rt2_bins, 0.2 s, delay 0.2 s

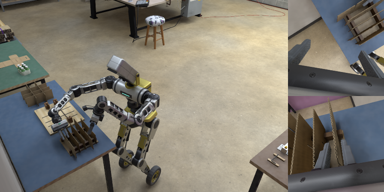R 612 -163 100, 21 76 -61, 97 -26 0, 24. L 561 98 312, 26 -31 -92, -85 -52 -6, 110. Base. Camera 1330 1105 1422, -65 -49 -58, -60 80 -1

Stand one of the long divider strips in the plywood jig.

0 128 129 128 128 128 128 254 128 128 128 128 128 128 0 128 128 128
